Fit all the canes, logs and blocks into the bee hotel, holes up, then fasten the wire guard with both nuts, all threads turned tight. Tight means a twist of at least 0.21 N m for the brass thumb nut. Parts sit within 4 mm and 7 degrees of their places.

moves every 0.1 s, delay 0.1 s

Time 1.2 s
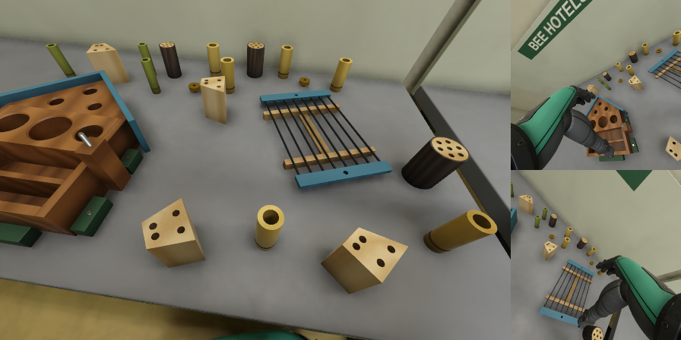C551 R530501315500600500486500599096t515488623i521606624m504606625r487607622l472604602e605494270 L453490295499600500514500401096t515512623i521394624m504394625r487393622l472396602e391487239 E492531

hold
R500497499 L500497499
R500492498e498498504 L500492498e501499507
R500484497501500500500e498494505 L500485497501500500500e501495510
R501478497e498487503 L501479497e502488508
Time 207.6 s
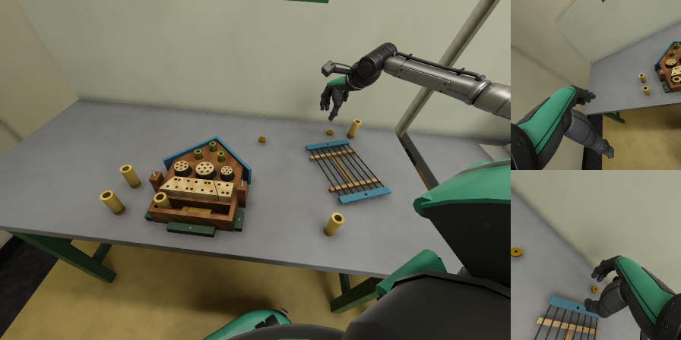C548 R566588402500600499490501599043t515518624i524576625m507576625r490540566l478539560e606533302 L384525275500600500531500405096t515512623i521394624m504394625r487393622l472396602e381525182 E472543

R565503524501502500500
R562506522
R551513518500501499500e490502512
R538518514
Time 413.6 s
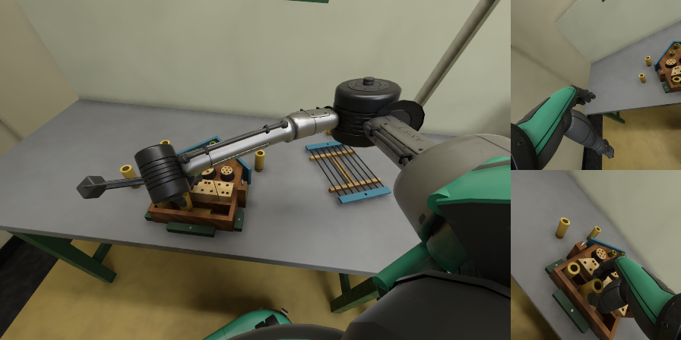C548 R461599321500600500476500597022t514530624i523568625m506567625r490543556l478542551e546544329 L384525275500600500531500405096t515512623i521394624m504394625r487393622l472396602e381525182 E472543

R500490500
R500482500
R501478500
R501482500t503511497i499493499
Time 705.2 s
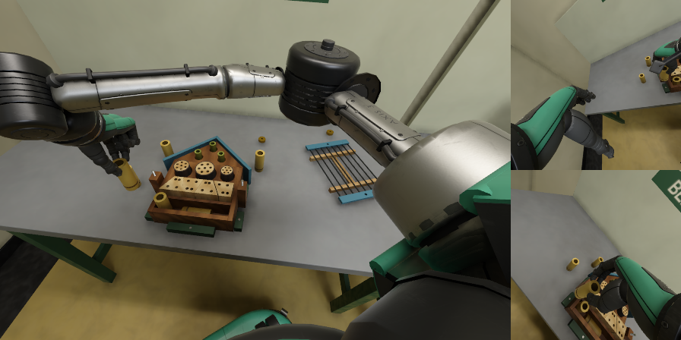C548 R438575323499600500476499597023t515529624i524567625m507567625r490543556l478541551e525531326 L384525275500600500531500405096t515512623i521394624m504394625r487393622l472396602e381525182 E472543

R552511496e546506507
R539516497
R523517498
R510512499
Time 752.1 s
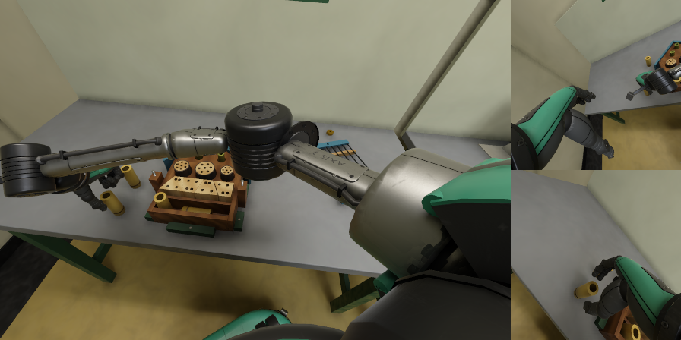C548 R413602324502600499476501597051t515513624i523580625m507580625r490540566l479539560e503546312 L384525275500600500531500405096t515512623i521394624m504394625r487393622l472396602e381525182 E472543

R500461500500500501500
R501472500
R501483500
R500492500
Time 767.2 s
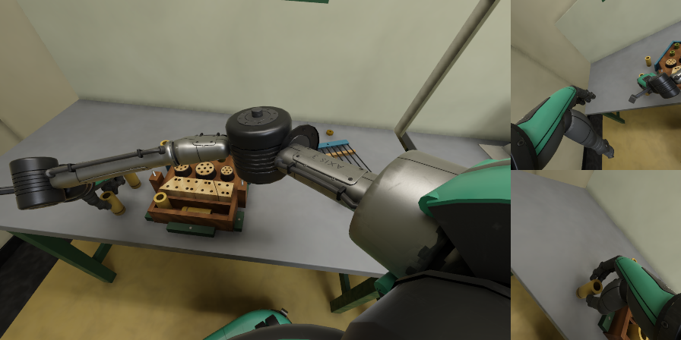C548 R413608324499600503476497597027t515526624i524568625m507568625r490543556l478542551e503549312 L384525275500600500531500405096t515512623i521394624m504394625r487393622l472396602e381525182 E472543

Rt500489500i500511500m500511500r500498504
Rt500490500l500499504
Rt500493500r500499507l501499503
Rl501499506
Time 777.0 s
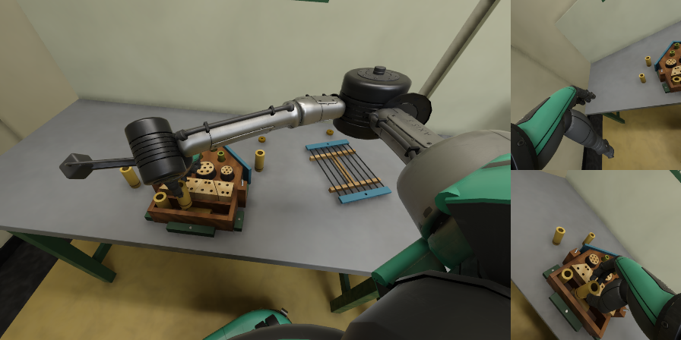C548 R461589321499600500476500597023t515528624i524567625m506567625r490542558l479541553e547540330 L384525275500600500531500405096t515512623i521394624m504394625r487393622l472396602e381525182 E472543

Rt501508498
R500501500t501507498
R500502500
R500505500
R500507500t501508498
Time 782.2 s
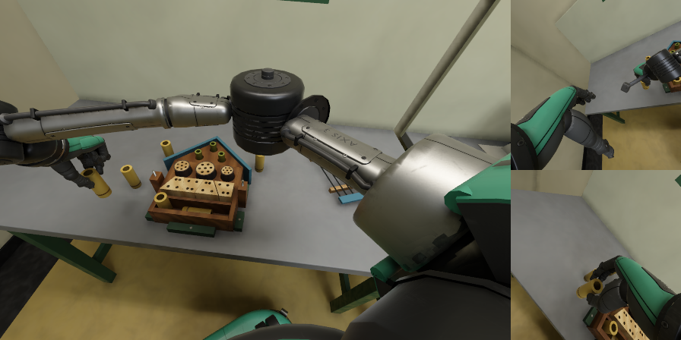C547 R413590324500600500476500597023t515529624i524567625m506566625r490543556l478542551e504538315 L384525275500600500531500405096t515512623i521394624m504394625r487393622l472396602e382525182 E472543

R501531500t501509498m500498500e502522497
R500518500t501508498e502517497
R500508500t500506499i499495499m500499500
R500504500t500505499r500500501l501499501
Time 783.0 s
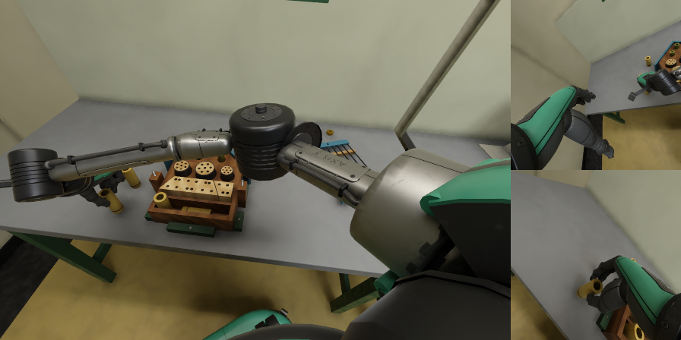C548 R413606324499600500476499597024t515528624i524567625m506567625r490542558l478541553e504548313 L384525275500600500531500405096t515512623i521394624m504394625r487393622l472396602e381525182 E472543

Rt501508498i499495499m500498500r500499501
Rt501511497i499493498m500496499r500500498l500501499
Rt501512497l500501498
R500502500m500496499r500501497
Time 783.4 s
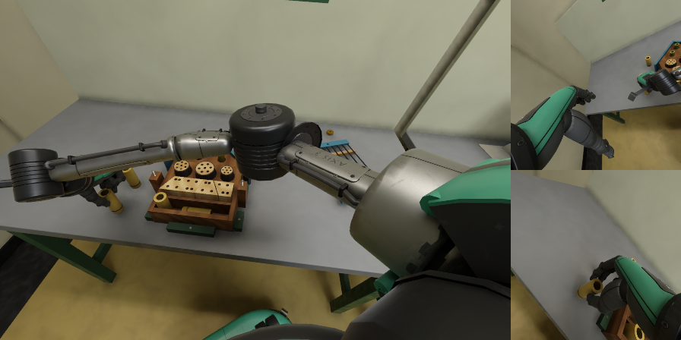C548 R413606324499600500476499597023t515529624i524567625m506566625r490541560l479540554e504548313 L384525275500600500531500405096t515512623i521394624m504394625r487393622l472396602e381525182 E472543

R500505500499500501500t502511498l500501498
R500506500t502510498r500501498
R500505501
R500503500t501509498i499494499m500498499l500500499
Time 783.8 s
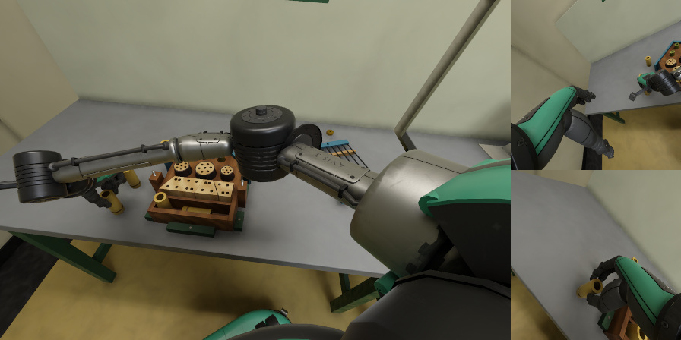C548 R413607324498600500476500597023t515529624i524567625m506566625r490542557l478542552e505549313 L384525275500600500531500405096t515512623i521394624m504394625r487393622l472396602e381525182 E472543

R500502500t501507498i499495499
hold
Rt501506499i499496499m500499500r500500501l501500501
Ri499495499
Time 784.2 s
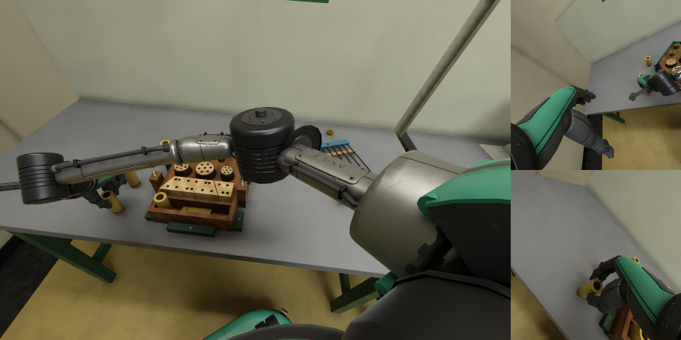C548 R413608325498600500476500597023t515528624i524567625m506566625r490543556l478542551e505549313 L384525275500600500531500405096t515512623i521394624m504394625r487393622l472396602e381525182 E472543

Rt501507499i499494499m500498500
Rt501506498i499496499m500498499
Rt500502500i500499500m500499500
Rt500499500i500501500m500501500
Rt500499500i500502500m500502500
Rt500498500i500502500m500503500
Rt500498500i500503500m500503500
Rt500494500i500505500m500506500r500499501l500499501
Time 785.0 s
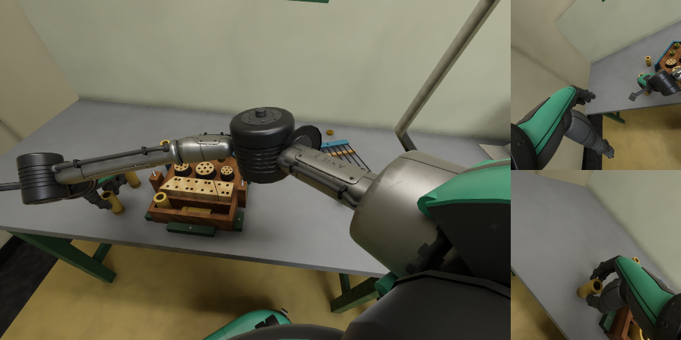C548 R413608324498600500476500597027t515526625i524569626m506568625r490543557l479542552e505549313 L384525275500600500531500405096t515512623i521394624m504394625r487393622l472396602e381525182 E472543

Rt500489500i500510500m500510500r500499502
Rt500489500i500509500m500509500r500497504l501497503
Rm500506500r500499506l501498504
Rl501498503
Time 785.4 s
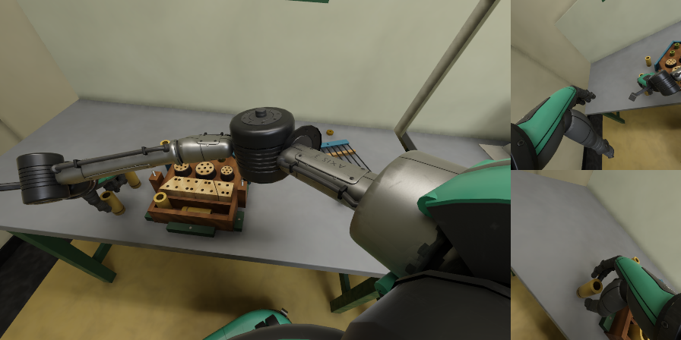C548 R413609325498600500476500597046t515517625i524578626m506578625r490541559l479540553e505549313 L384525275500600500531500405096t515512623i521394624m504394625r487393622l472396602e381525182 E472543

Rr500501503l500501504
Rr500500502l500500503
hold
Rr500500501l500500501
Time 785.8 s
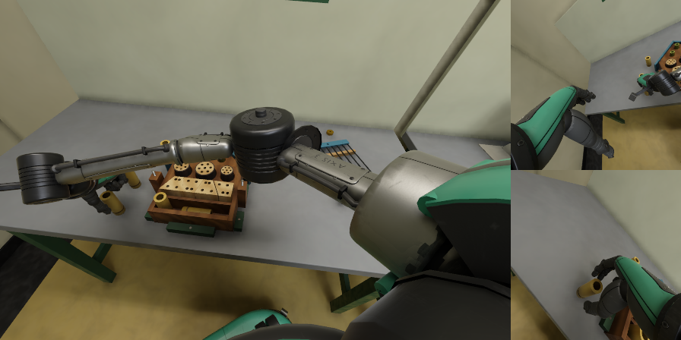C548 R413609325498600500476500597051t515514625i524580626m506580625r490541565l479539558e505549313 L384525275500600500531500405096t515512623i521394624m504394625r487393622l472396602e381525182 E472543

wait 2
R500493499
R500483499
R501468500
R501458500
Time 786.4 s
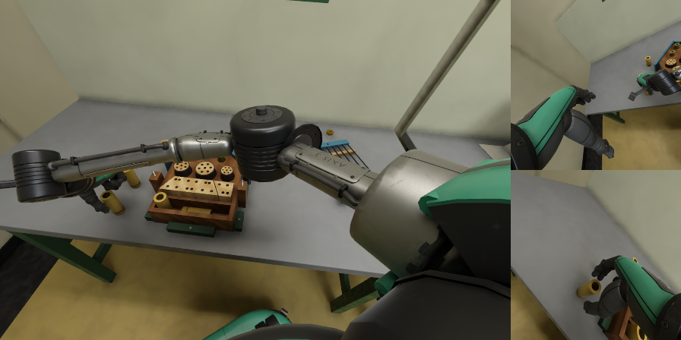C548 R413606324498600500476500597052t515513625i524580626m506580625r490541566l479539559e505548313 L384525275500600500531500405096t515512623i521394624m504394625r487393622l472396602e381525182 E472543

R500456500501499499500e499478504
R500462500500500498500e497479502
R500472500500500498500
R500483500
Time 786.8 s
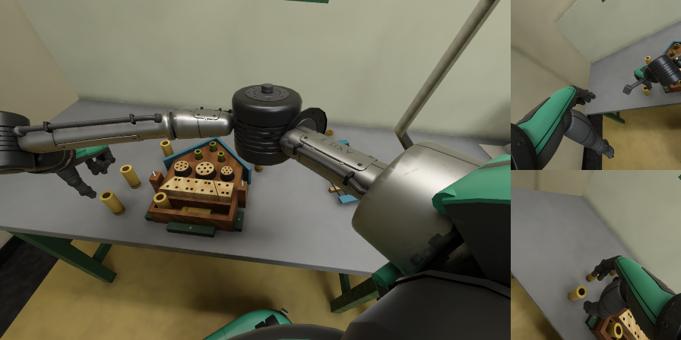C548 R413589324499600500476500597052t515513625i524580626m506580625r490541566l479539559e504541315 L384525275500600500531500405096t515512623i521394624m504394625r487393622l472396602e381525182 E472543

R500492499
hold
R500499500
hold
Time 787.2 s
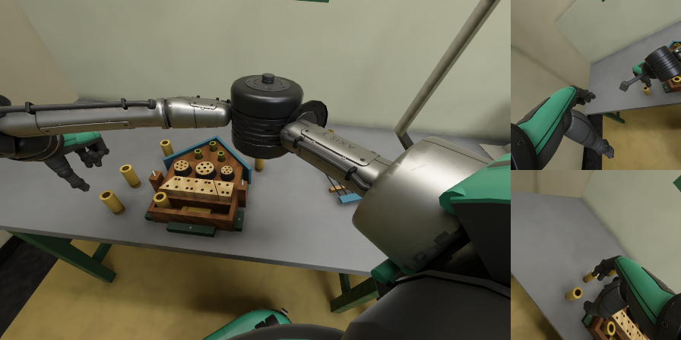C548 R413585324500600500476500597052t515513625i524580626m506580625r490541566l479539559e504538315 L384525275500600500531500405096t515512623i521394624m504394625r487393622l472396602e381525182 E472543

R500501500t500503500i500497500m500497500
R499506500i500498500m500498500
R499514500t501508499i499496499m500496499r500500498l500500499
R498523500t500501500i500499500m500499500r500500501l500500501
R499528500t500504500i500497500m500497500r499500500l500500499
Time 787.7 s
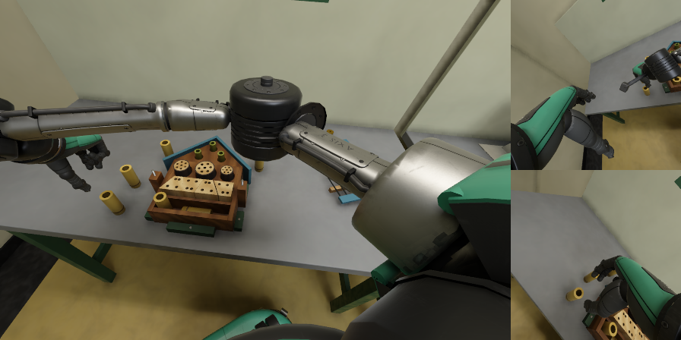C548 R413587324500600500476500597046t515517625i524578625m506577625r490541565l479539559e504540315 L384525275500600500531500405096t515512623i521394624m504394625r487393622l472396602e381525182 E472543

R499522500t500499500i500499500m500500501r500500501l500500501
R500513500t500499500
R500506500
R501504501
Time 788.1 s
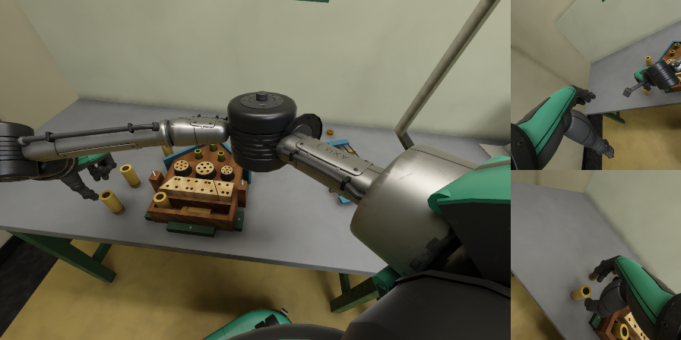C548 R412596324500600500476500597042t515518624i524575625m506576626r490541566l478539560e503544313 L384525275500600500531500405096t515512623i521394624m504394625r487393622l472396602e381525182 E472543

hold
hold
hold
R500505500t500501500m500499499
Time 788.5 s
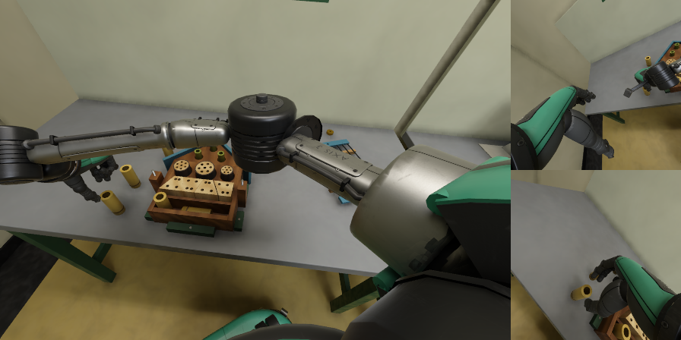C548 R412597324500600500476500597043t515518624i524576625m506576626r490541566l478539560e504545313 L384525275500600500531500405096t515512623i521394624m504394625r487393622l472396602e381525182 E472543

R500511500t500505499i500498500m500497499l500500499
R500517500t500502500m500497500e500504498
R500517500t500502500i500499500m500499500
R501513500t500506500i500498500m500497500r500500499
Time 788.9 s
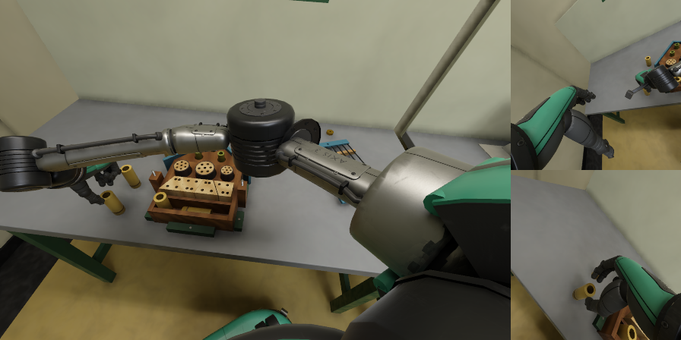C548 R412602325500600500476500597038t515520624i524574625m506574625r490541566l478539559e503546313 L384525275500600500531500405096t515512623i521394624m504394625r487393622l472396602e381525182 E472543

R501509499t500503500i500496500m500497500r499500500l501500501
R500504500t500503499i500498500l501500500
Rt500499500r500500501
Rt500502500i500500501m500499500
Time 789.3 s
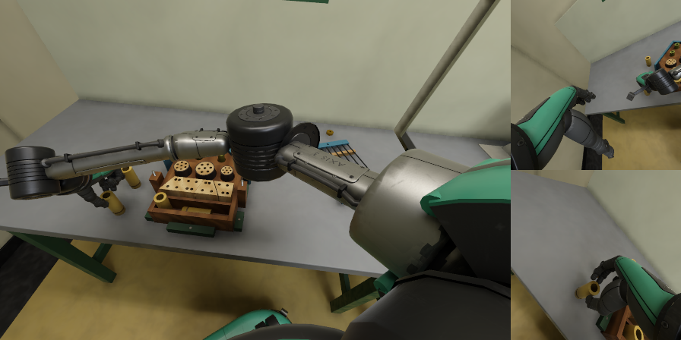C548 R412606325500600500476500597032t515524624i523571625m506571625r490541566l479539559e503548312 L384525275500600500531500405096t515512623i521394624m504394625r487393622l472396602e381525182 E472543

Rt500506499i500497500m500497499r500500498l500500498
Rt500503500i500496500m500495500r500499500l500500501
Rt500498500i500499499m501500500l500500501
Rt500502500i500498500m500499500l500500501
Rt501509498i500495499m500497498r500500497l500500497
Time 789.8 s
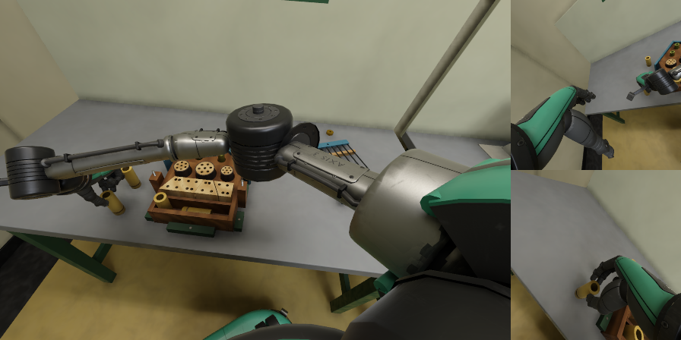C548 R412606325500600500476500597027t515526624i524569625m506568625r490540566l479539560e503548312 L384525275500600500531500405096t515512623i521394624m504394625r487393622l472396602e381525182 E472543

Rt501508499i500496500m500497499l501500497
Ri499496499m500497499r500500497
Rt500506499r500500497l501501497
Rt500508498i499494499m500496499
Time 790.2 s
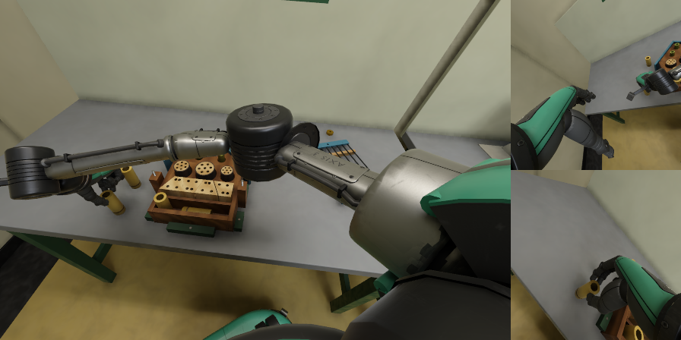C548 R412605325500600500476500597024t515529624i524568625m506567624r490540563l479539557e503548312 L384525275500600500531500405096t515512623i521394624m504394625r487393622l472396602e381525182 E472543

Rm500496499r500500497
Rt501509498r500500497l500500498
Rm500496499l500500498
Rt501510498r500501498l500500498
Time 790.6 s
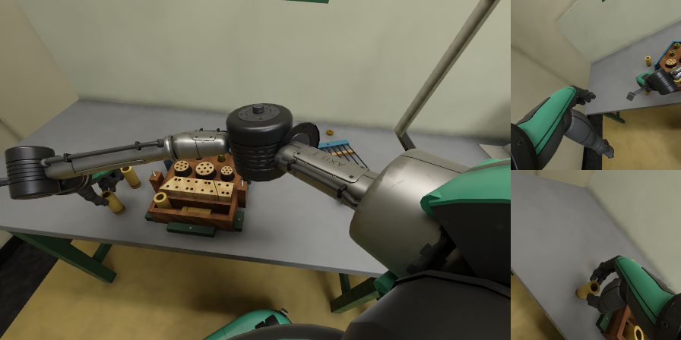C548 R412605325500600500476500597023t515528624i524567625m506567624r490540560l479540554e503548312 L384525275500600500531500405096t515512623i521394624m504394625r487393622l472396602e381525182 E472543

Rl500501498
Ri499494498m500495499r500501499
R500499500r499501499
R500494500
R500486500
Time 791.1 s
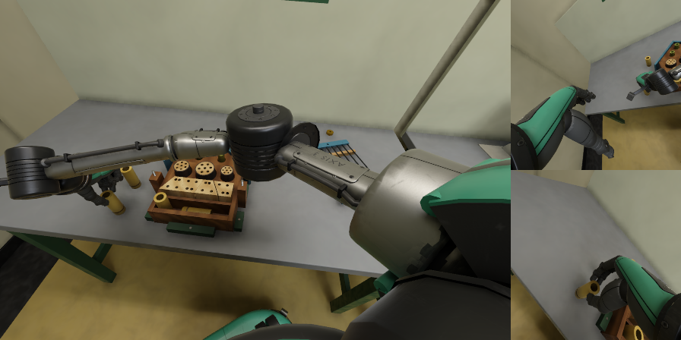C548 R412605325500600500476500597023t515528624i523567625m506566625r490541557l479541551e503548312 L384525275500600500531500405096t515512623i521394624m504394625r487393622l472396602e381525182 E472543

R501471500i500495499m500496499r500502499l500501499
R501457499
R505444499e503473508
R512441499e509462512
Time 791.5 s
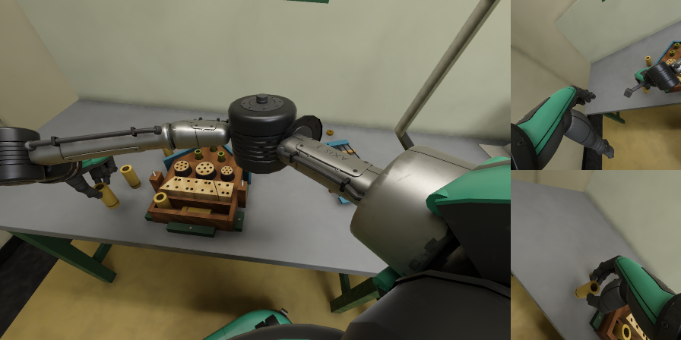C548 R412595325500600500476500597023t515529624i524567625m506566625r490542556l478542551e504544314 L384525275500600500531500405096t515512623i521394624m504394625r487393622l472396602e381525182 E472543

R532453498t501508498m500496499e525468520
R552472496i499495499m500497499e542483526
R565488495e553496527
R569497495t501507498i499496499e556502523
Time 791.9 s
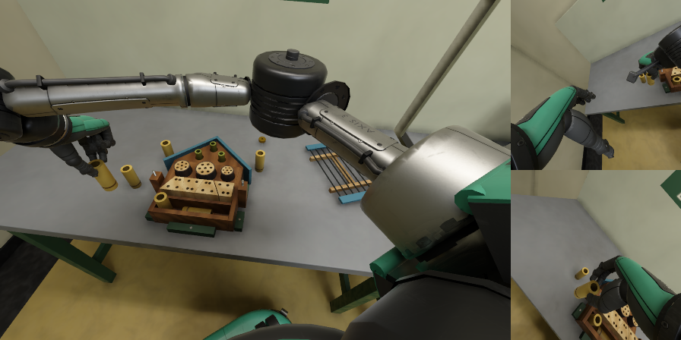C547 R424576324499600501476499597023t515529624i524567625m507567625r490543556l478542550e514532322 L384525275500600500531500405096t515512623i521394624m504394625r487393622l472396602e382525182 E472543

R568501495e558504518
R564505495e556505513
R553511496t501508498i499495499e547506507
R540517497t501510498m500496499
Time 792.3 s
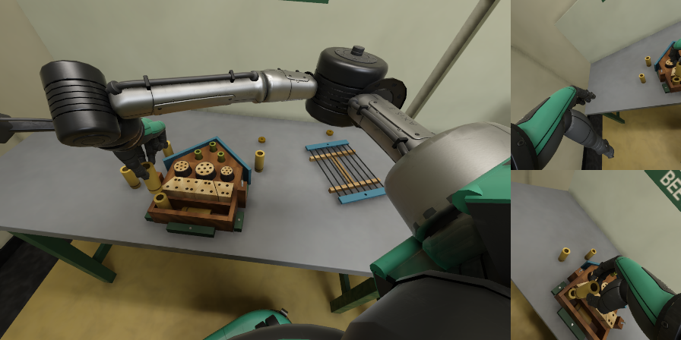C548 R451576322499600500476499597023t516528624i524567625m507567625r490543556l478542550e537533329 L384525275500600500531500405096t515512623i521394624m504394625r487393622l472396602e381525182 E472543

R523516498500500499500t501510497
R510513499t501511497i499493498m499495498
R502507500
R500504500t500510498
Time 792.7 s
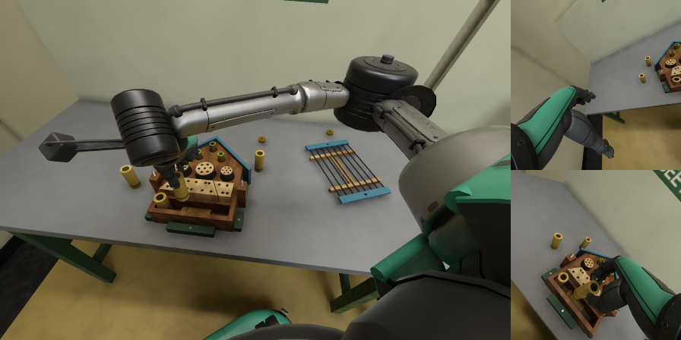C548 R462581321499600501476499597023t516529624i524567625m506567625r490543556l478542550e547536330 L384525275500600500531500405096t515512623i521394624m504394625r487393622l472396602e381525182 E472543

R500502500
R501501499t501512497
hold
Rt501511497i499494499
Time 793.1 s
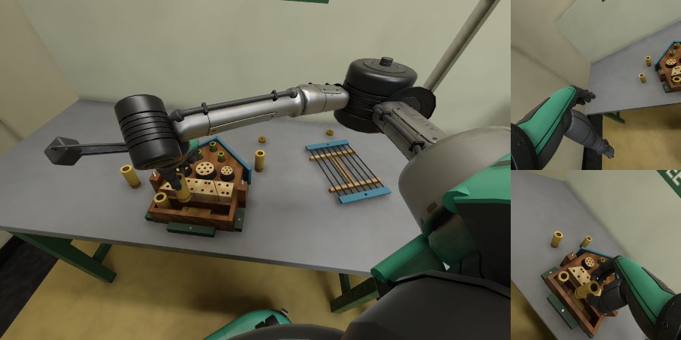C548 R462583321500600500476500597023t515528624i524567625m506566625r490543556l478542550e547537330 L384525275500600500531500405096t515512623i521394624m504394625r487393622l472396602e381525182 E472543

hold
hold
R501501501499500500500t501509498i499494499m501496499
R501504501m501497499
